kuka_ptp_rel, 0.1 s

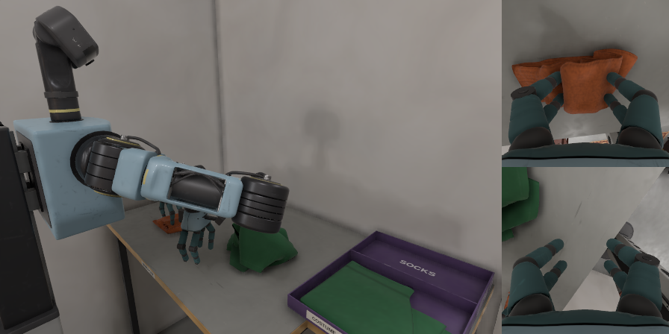R joints 68 54 -92 139 -114 87 62, 289 -139 116, 0 0 -100, -91 -42 0, 59, tips 19 -38 131, 19 37 131, -19 37 131, -19 -37 131. L joints 20 52 -36 107 58 -88 122, 418 259 40, 0 -12 -99, -6 -99 12, 59, tips 18 37 131, 19 -37 131, -19 -38 131, -19 38 131. Torso joints 745. Base. Camera -105 -785 574, 66 70 -27, 72 -69 -3

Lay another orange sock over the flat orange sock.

R: GRIP(59.2)
L: PTP_REL {A1 0.87, A2 -0.12, A3 -0.30, A4 0.77, A5 -0.49, A6 -1.67, A7 0.93}
L: GRIP(63.1)
L: SET_thumb({thumb_x 0.0, thumb_y 2.9, thumb_z 0.0})
L: SET_index({index_x 0.0, index_y -2.0, index_z 0.0})
L: SET_middle({middle_x 0.0, middle_y -2.0, middle_z 0.0})
L: SET_ring({ring_x 0.0, ring_y 2.7, ring_z 0.0})
